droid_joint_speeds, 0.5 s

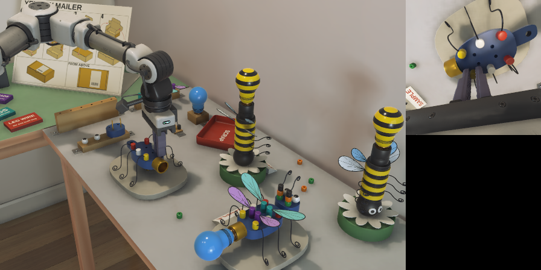R joints -44 95 96 118 -92 -82 -62, 658 -110 848, 0 -1 -100, 20 98 -1, 11. Torso joints 610. Base. Camera 134 -984 1493, 52 69 -51, 80 -60 0

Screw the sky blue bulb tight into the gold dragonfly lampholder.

[0.00, 0.00, 0.00, 0.00, 0.00, 0.00, 0.00, 0.77, 0.000, 0.000, 0.000, 0.000]
